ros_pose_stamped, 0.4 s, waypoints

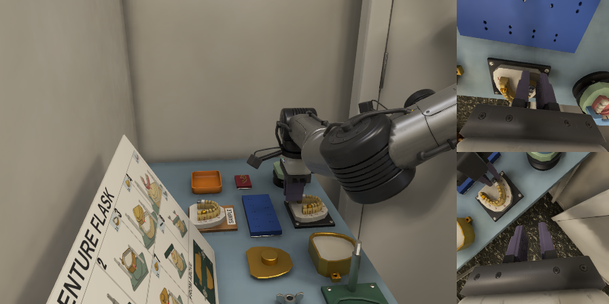R 362 -46 113, 57 0 -82, 0 -100 0, 22. L 514 44 47, 1 0 -100, 49 -87 0, 15. Base. Camera 292 839 501, 41 -82 -39, -90 -44 -1
right_pose: {position: {x: 0.3618, y: -0.0462, z: 0.1130}, orientation: {x: 0.954, y: 0.001, z: 0.301, w: 0.001}}
right_gripper: {position: 0.0220}
left_pose: {position: {x: 0.5144, y: 0.0437, z: 0.0470}, orientation: {x: 0.967, y: 0.256, z: 0.005, w: 0.000}}
left_gripper: {position: 0.0150}
base: {forward: 0.0000, left: 0.0000, turn_left: 0.000}

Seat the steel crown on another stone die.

right_gripper: {position: 0.0450}
left_pose: {position: {x: 0.5132, y: 0.0437, z: 0.0649}, orientation: {x: 0.966, y: 0.260, z: 0.002, w: -0.005}}
left_gripper: {position: 0.0450}
